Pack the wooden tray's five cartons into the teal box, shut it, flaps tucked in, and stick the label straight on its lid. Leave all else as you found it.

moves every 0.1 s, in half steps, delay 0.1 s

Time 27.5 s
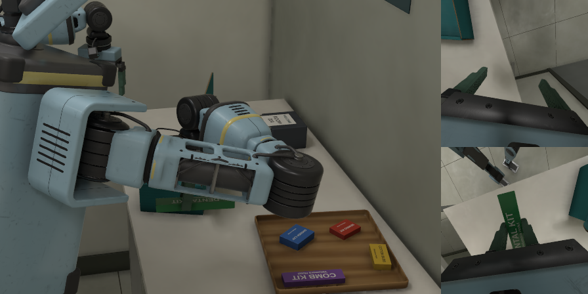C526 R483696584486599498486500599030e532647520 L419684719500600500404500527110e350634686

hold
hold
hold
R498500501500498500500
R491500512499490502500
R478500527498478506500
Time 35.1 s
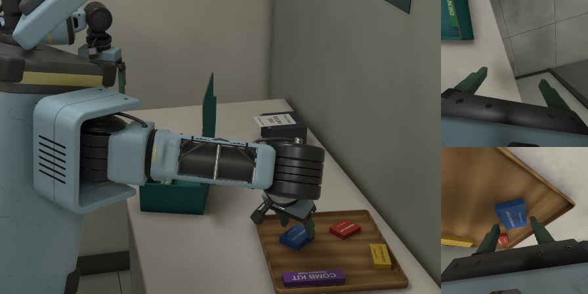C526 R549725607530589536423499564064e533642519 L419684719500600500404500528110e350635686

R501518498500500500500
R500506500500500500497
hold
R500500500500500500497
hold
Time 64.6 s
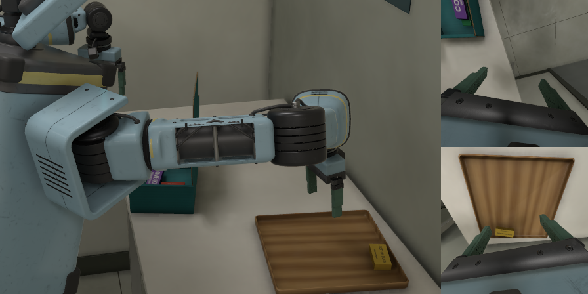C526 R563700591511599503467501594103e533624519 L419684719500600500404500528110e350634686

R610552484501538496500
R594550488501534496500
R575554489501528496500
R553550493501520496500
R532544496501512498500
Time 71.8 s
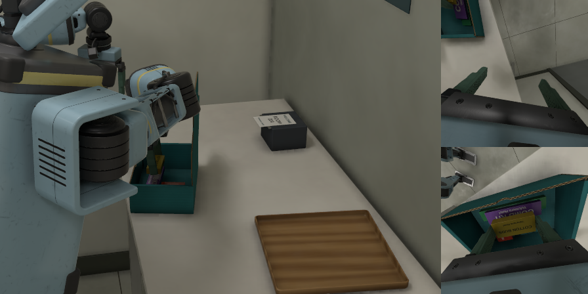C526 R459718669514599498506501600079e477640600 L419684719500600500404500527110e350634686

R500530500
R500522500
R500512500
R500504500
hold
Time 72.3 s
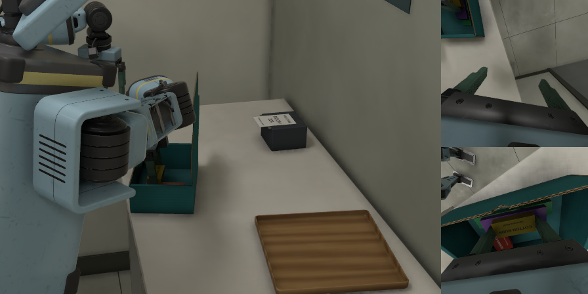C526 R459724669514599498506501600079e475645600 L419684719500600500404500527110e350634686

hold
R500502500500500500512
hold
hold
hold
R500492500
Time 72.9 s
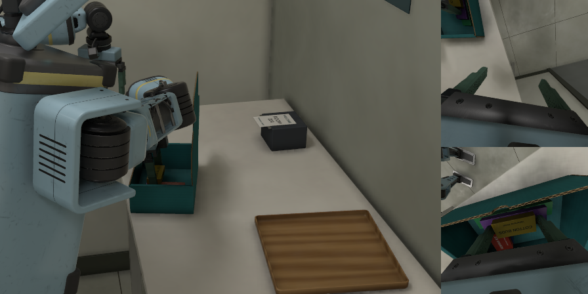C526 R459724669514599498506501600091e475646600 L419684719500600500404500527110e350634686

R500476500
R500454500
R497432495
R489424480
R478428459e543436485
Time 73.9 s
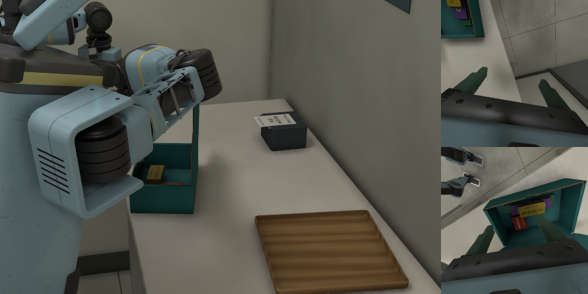C526 R452699655514599499505500600091e489626595 L419684719500600500404500528110e350634686

R494494490
hold
hold
hold
hold
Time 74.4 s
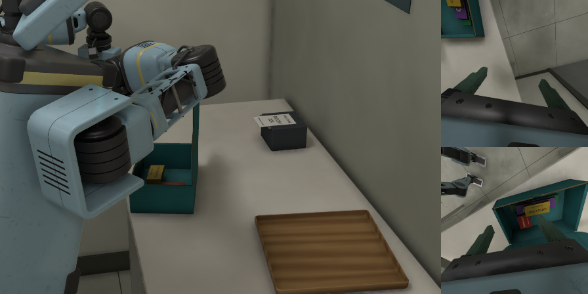C526 R450697651514599499506501600091e490624594 L419684719500600500404500527110e350634686

B500501499
B500504497
B500507494
B500509491
B500511488
B500514486
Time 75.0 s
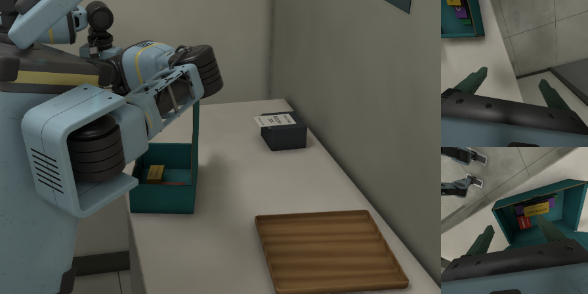C526 R450697652514599498508501600091e489624594 L420684720500600500404500530110e350634689

B500516484
B500519482
B500521480
B500523478
B500525476
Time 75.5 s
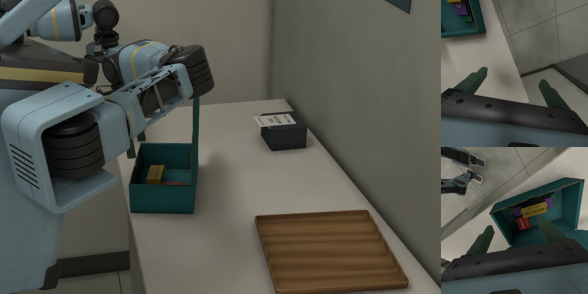C526 R449697655514599497514501599091e484624594 L424684725500600500407500536110e352634698

B500527473
B500529471
B501531470
B501533469
B500534467
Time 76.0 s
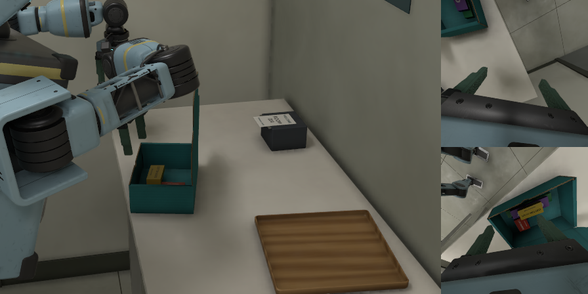C526 R448697659514599496525500597091e477624595 L431684731500600500411500546110e355634712

B500535466
B501536464
B501538463
B501539463
B501539463
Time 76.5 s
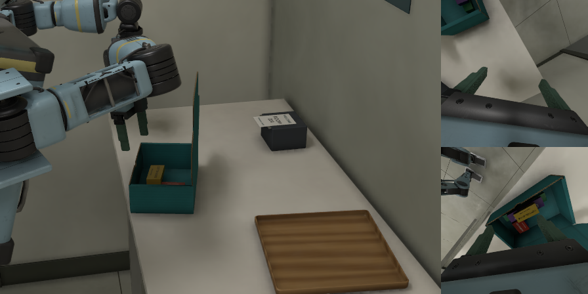C526 R447697665513599494538500593091e467624597 L440684739500600500418500557110e362634729

B501539462
B500539461
B500540461
B501540461
B501540461
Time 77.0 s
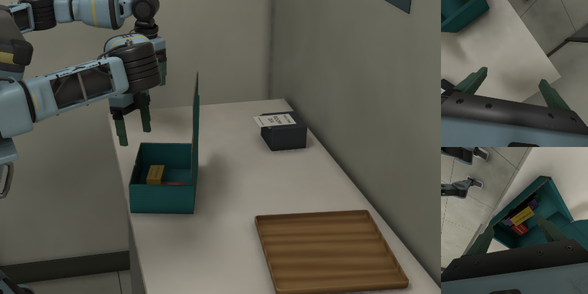C526 R447697671512599492551500586091e457624601 L450684745500600500427500569110e372634747

B501539462
B501539462
B501538463
B501538463
B500537465
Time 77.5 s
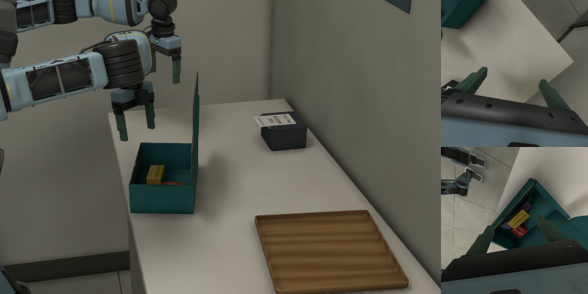C526 R448697677511599491562500579091e448624607 L461684750500600500437500577110e385634763

B500535466
B501533467
B501532468
B500531470
B500529472
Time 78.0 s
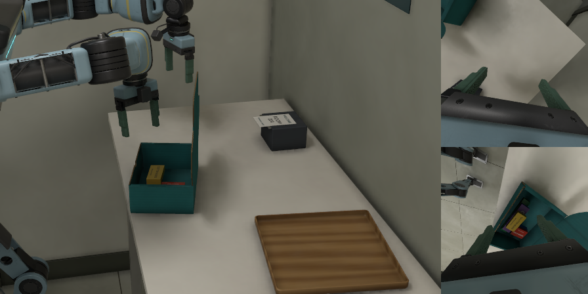C526 R450697683509599489572501569091e440624613 L473684753500600500448500586110e398634776

B500527474
B500525475
B500523477
B500521480
B500519482
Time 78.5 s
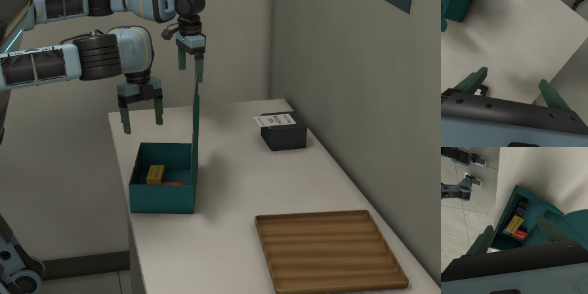C526 R451697686508599489578501562091e435624618 L481684754500600500457500590110e409634784

B500517484
B500514486
B500511489
B500509492
B500506494
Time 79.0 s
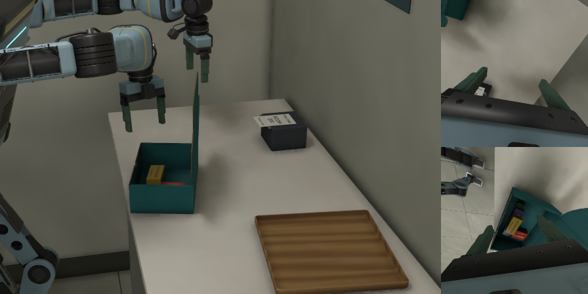C526 R452697689508599488581501558091e432624621 L485684755500600500461500592110e416634789

B500504496
hold
hold
R502494484500488500497 L501496490498512499497
R507488465500472500500 L502490478497528497500
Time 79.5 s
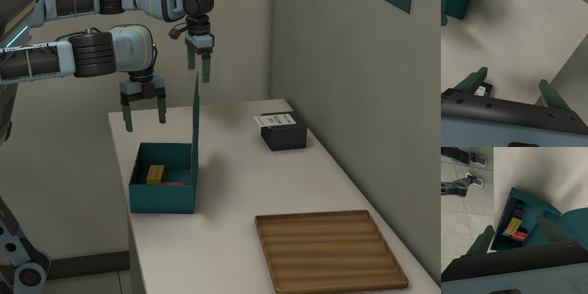C526 R452697689508599488581501558091e432624622 L486684755500600500463500593110e418634790

R516476440502454501497 L504482460495550497497
R523468421504438501500 L506474446495566497500
R530460411506426502497e494476389 L508468438493576494497
R535456408505422503500e487476393 L507466436491578494500
R537452408504420501497 L506464438491580494497
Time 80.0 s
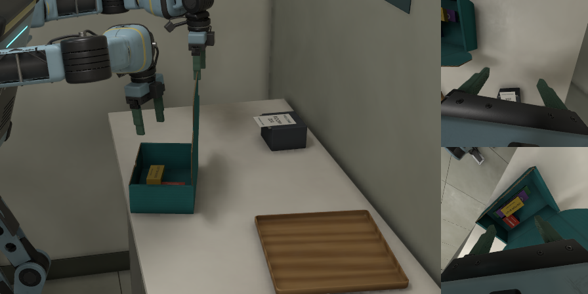C526 R457690672512599495547499588082e432619601 L487678744502600495511505599101e421633786

R538450411504420499500 L506464439491580494500
R539448409505420497497 L506466439490580491497e517486474
R541446409503422495500 L506472438490580491500e518486472
R546444413503424495497 L504482439490578489497
R547448417503424495500 L503496441490576489500
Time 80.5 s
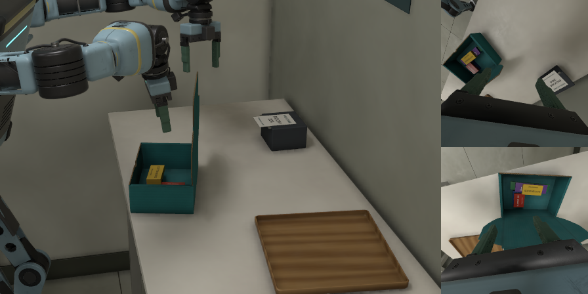C526 R468675647513599508475495597076e424616574 L489669727502599484576509564095e426630779

R547454423504422493497e478500459 L503508443490574489497
R547466432504420493500e484504473 L501522442492572492500
R543482445503420495497e495516488 L500530454494554492497
R540500459503420495500e505518503 L500530469495530495500
R536524472503422495497 L499522487499514498497
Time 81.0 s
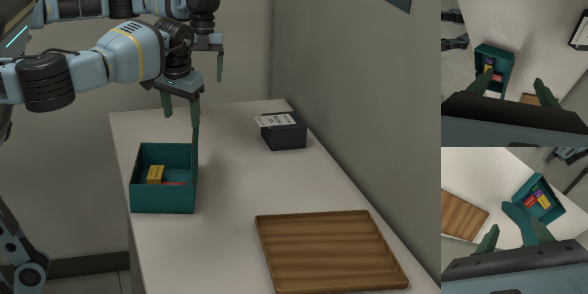C526 R480665627507598520417495555067e419618564 L489672711498597477600503504086e430633771

R531538485504428493500
R520546495503448495497 L500500500500500500497
R510540501501470496500 L500500500
R503524503501488498497 L500500500500500500497
hold
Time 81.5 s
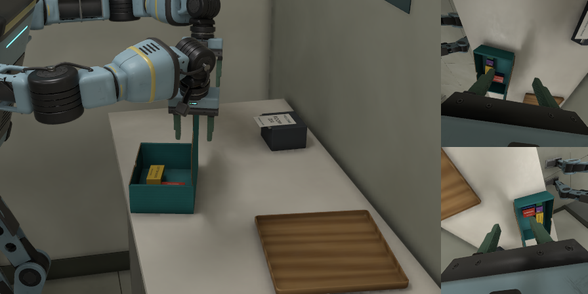C526 R487675624498597524400498502058e423626568 L489675710497597476600502498077e431635770

R499502502500500500497 L500498500498500499497
hold
R500500500500500500497 L500500500500500500497
hold
R501498498500500500497 L500500500500500500497
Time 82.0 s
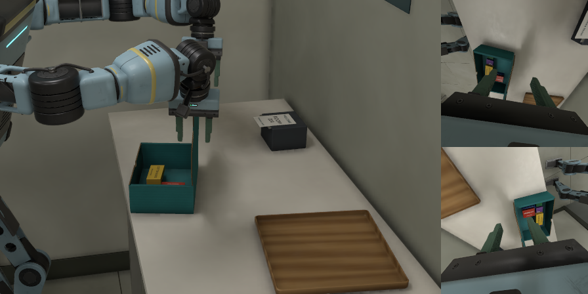C526 R487675624498597525400498502052e423627568 L489675710498597476600502498071e430635770

hold
R500500500500500500497 L500500500500500500497
hold
R500500500500500500497 L500500500500500500497
hold
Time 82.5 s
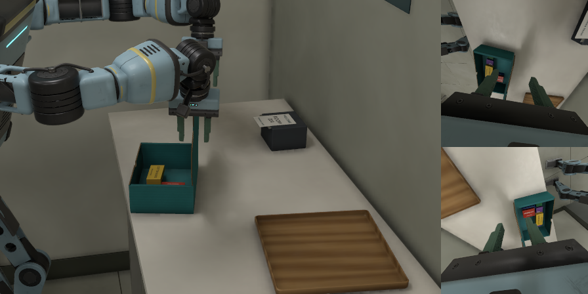C526 R487675624498597525400498502043e423627568 L489675710498597476600502498062e430635770

R500500500500500500497 L500500500500500500497
hold
R500500500500500500497 L500500500500500500497
hold
R500500500500500500497 L500500500500500500497
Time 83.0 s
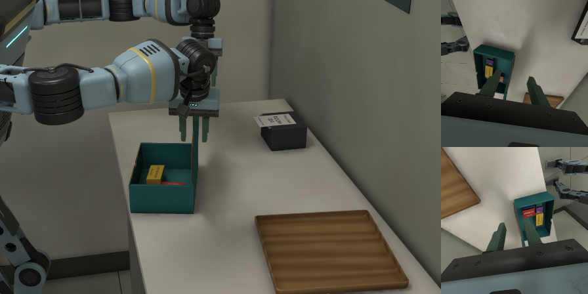C526 R487675624498597525400498502037e423627568 L489675710498597476600502498056e430635770

hold
L500500500500500500497
hold
L500500500500500500497
hold
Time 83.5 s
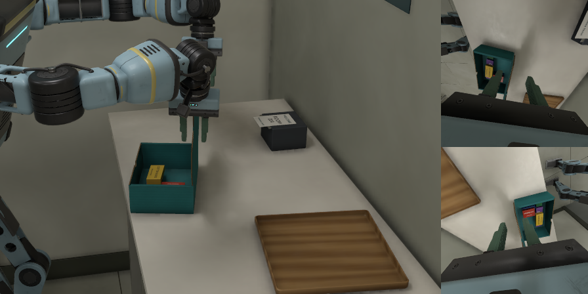C526 R487675624498597525400498502034e423627568 L489675710498597476600502498047e430635770

L500500500500500500497
hold
L500500500500500500497
hold
L500500500500500500497
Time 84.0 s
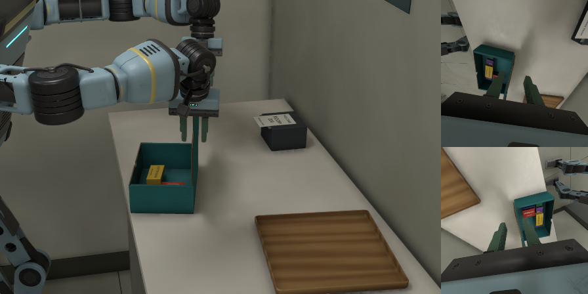C526 R487675624498597525400498502034e423627568 L489675710498597476600502498041e430635770

hold
R499506502500500500496 L498506499500500500492
R494520507 L493520496500498500500
R493534513498502499500 L488536491
R494544513e500514500 L489548489
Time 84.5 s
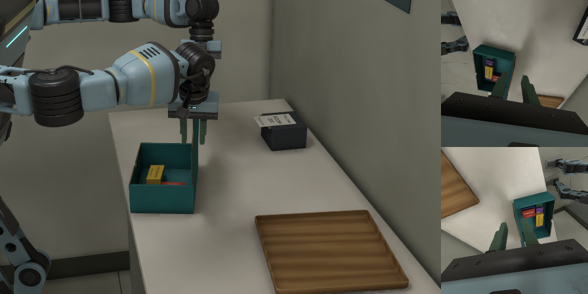C526 R486678625498597525400498502030e423627568 L488677709498597476600502499030e430636771

R496548514e501514502 L493550488
R497546512 L497546489
R498534508 L498534491
R501514504 L499518496
R499504502
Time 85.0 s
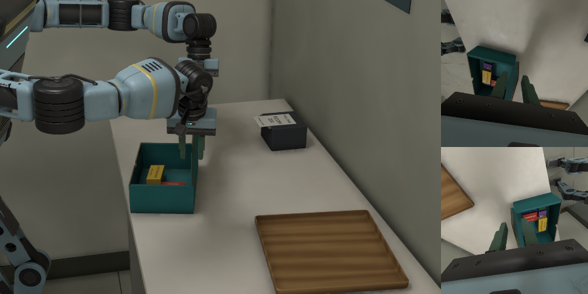C526 R485688628499597524400498503030e423632569 L487689706498597476600502499030e430642770

hold
hold
hold
R500500500500500500470 L500500500500500500470
hold
hold
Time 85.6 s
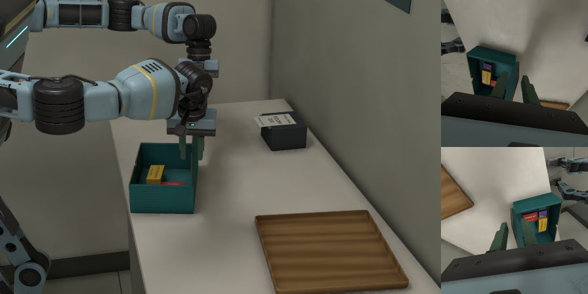C526 R485689628499597524400498503021e423632569 L487689706498597476600502499024e430642770

hold
hold
hold
hold
R496498501500512500500 L496500501501488498500
R489498501501526498500 L490498499501474498500e492494516
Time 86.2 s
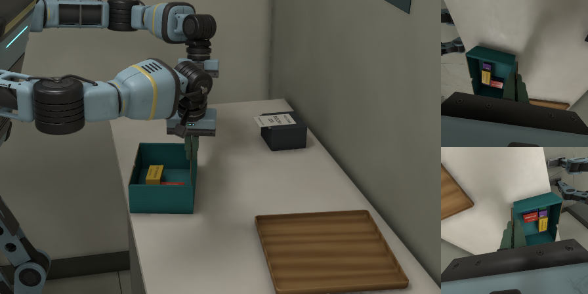C526 R485689628499597524400498504002e423632569 L487689706498597476600502500002e430642770

R483500502501536498500 L484498498501464498500e490494522
R481500503500542500500 L480500497501456498500e488496522
R480502507500550500500 L479502494500450500500
R479500509500554500500 L479498492500446500500
R477502510500558500500 L476502488500444500500
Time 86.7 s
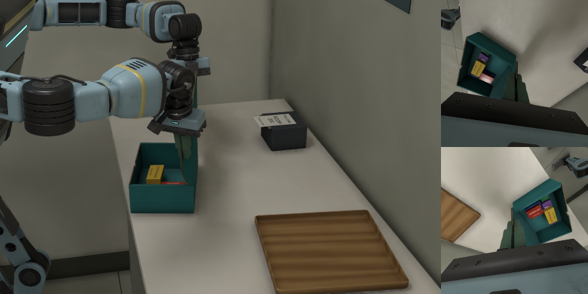C526 R481688629510597522409500541002e420630563 L482689705509597477592500538002e427642776

R477500515500560500500 L477500486501440498500
R479500517501562498500e500484500 L478500482501436498500
R478502519501564498500e505482505 L478502480499434496500
R480502522501566496500 L481502478499434496500e510500486
R481504524501566496500 L481502476497436495500e512498478
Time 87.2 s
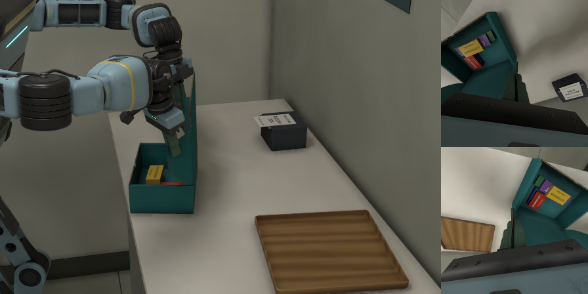C526 R475689633523596513446502584002e419627562 L476689701523596486556499583002e426643777

R481506526503564490500 L481504476497436489500
R477512525505562481500 L476510475495438480500
R470520519506552470500 L470518480494448469500
R465526514506538462500 L467524485492462461500
R467532508505522458500 L467528491493478457500
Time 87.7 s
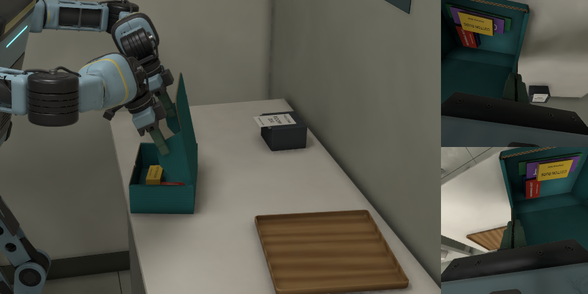C526 R469691639542591501494502600002e421627566 L470691696541591498509499600002e428646772

R468534504503510457500 L468532496497490456500
R473534501500504461500 L473530499499498458500e490534499
R477532500500502467500 L480528499499500465500e492530498
R488522499499500479500 L488518499499500479500
R496510499 L494506498500500492500
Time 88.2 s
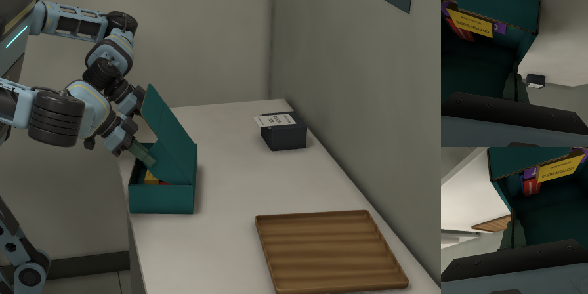C526 R461699640575566498505498600002e422639567 L462700694574567500499502600002e426656772

L500500500
hold
L500500500500500500540
L500500500500500500540
L500500500500500500540
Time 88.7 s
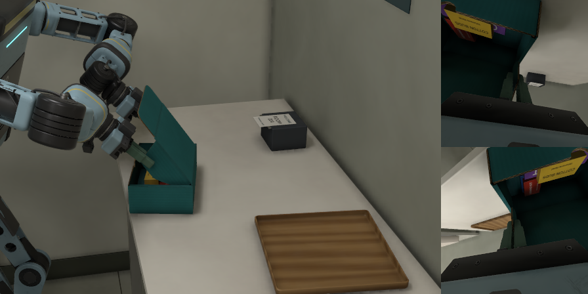C526 R461700640576565498504498600002e422640567 L462700695575566500499502600016e425657772

L500500500500500500540
L500500500500500500540
L500500500500500500540
hold
hold
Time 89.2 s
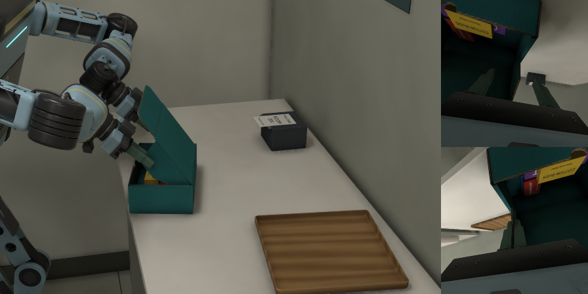C526 R461700640576565498504498600002e422640567 L462700694575566499499502600081e425657771

hold
L489492501497500503500
L476482504494500507500
L466474512485502517500
L458470520476506527500
